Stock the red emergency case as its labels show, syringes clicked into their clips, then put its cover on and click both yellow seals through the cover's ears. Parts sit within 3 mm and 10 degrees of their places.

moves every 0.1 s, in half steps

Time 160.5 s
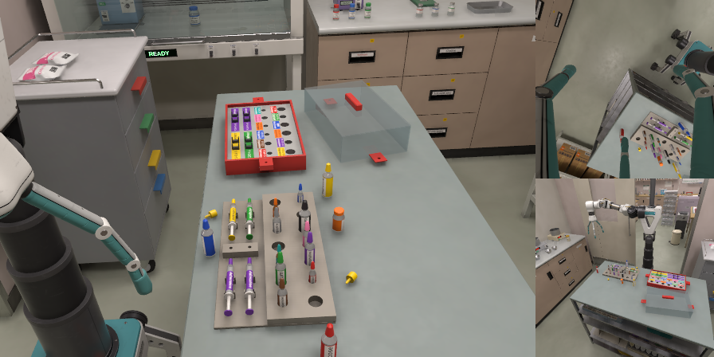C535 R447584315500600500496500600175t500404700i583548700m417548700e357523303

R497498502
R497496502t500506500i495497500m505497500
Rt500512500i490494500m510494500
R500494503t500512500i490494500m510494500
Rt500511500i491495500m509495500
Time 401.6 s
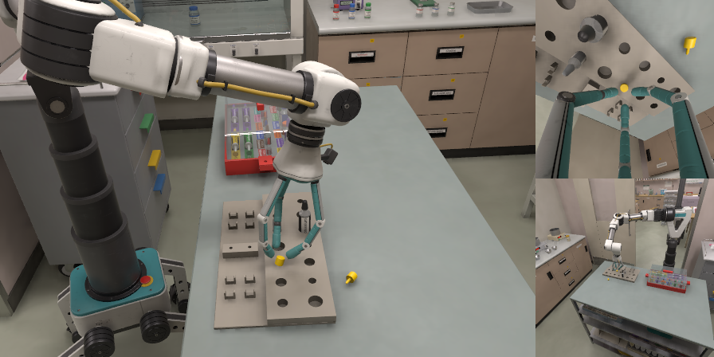C535 R501644402477595477523482404027t500480700i517510700m483510700e440541389

R497500502
R497508502498498501500
R494518502
R494526502
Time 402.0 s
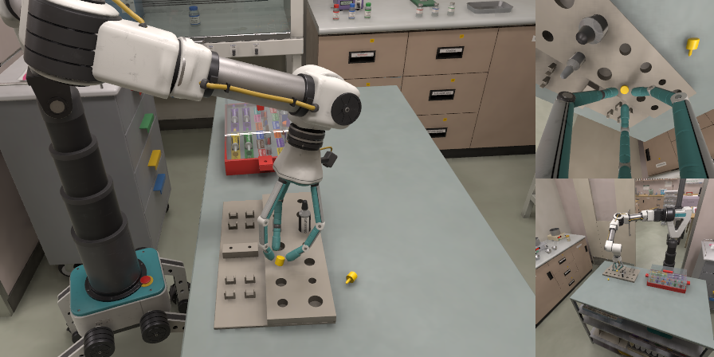C535 R501646402477594476523482404027t500480700i517510700m483510700e441541390

R497526502497500500500
R497516502
hold
hold
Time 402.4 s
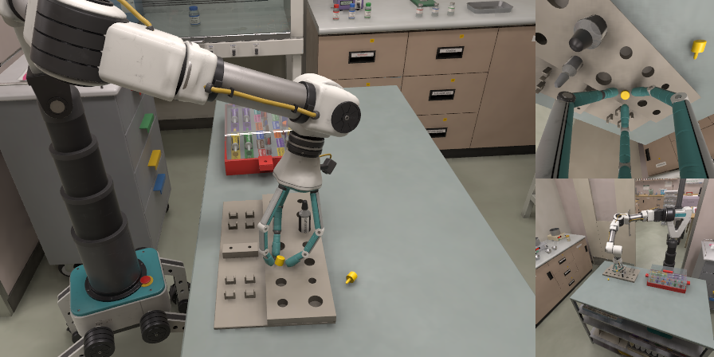C535 R501649402477594475523481405026t500481699i517510700m483510700e442542391

hold
hold
Rt500499500
Rt500505500i495497500m504497500
hold
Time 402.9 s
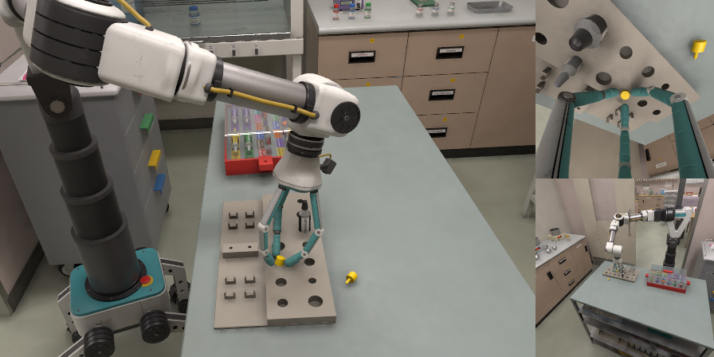C535 R501649402477594476523481405025t500481699i516509700m484509700e442542391

Rt500505500i495497500m504497500
Rt500505500i495497500m505498500
Rt500505500i500499500m505498500
Rt500499500m505498500
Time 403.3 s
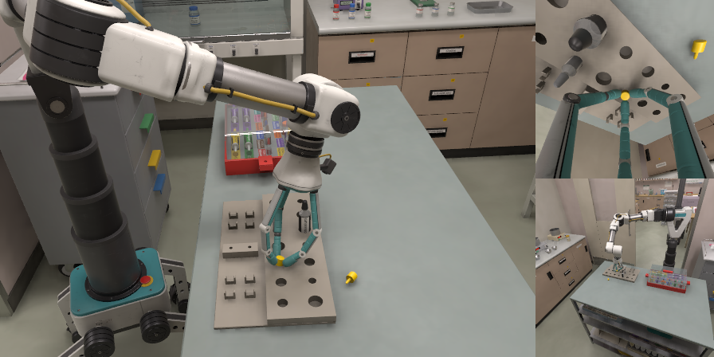C535 R501649402477594476523481405013t500487700i513508701m491506700e442542391

Rt500499499i500499499m504497500
Rm504497500
Rt500501500i498499499m501499500
Rt500505498i493496497m506497497
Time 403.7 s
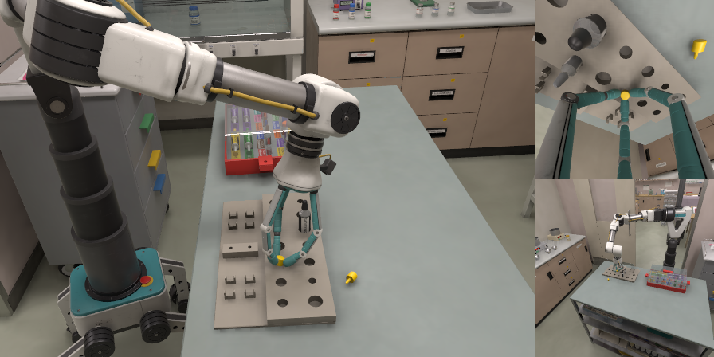C535 R501649402477594475523481405013t500486700i513508700m493504700e442542391

Rt500508498i489494496m509495496
Rt500506498i491495497m507496497
R501488504
R505472509
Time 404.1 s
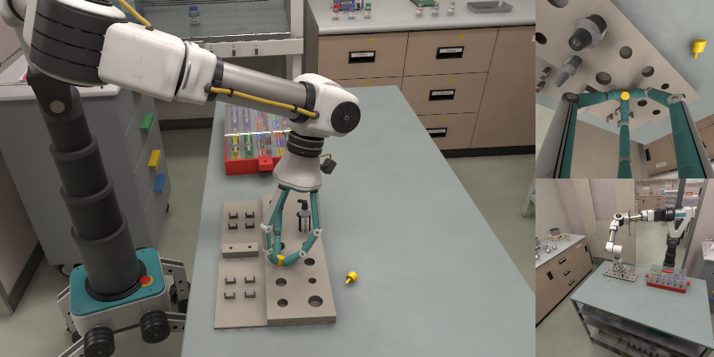C535 R501649402477594475523481405010t500487699i512508699m493504699e442542391

R507444512
R505414509
R498396517504494499500
R493394536509486498500
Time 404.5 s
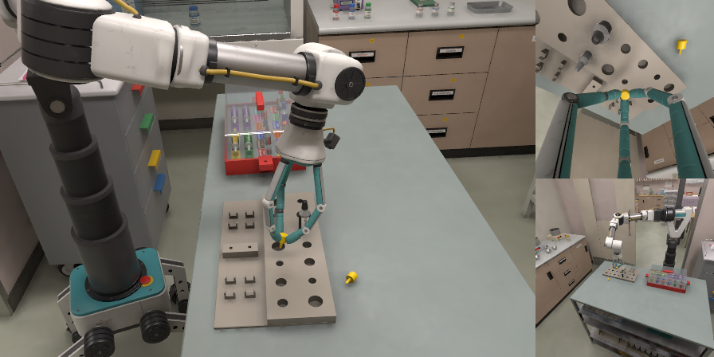C535 R502635405478595477525482405010t500487699i512508699m493504699e440540389

R487416561515478496500
R484450584521470494500
R483478595524466491500
R483492602527462492500
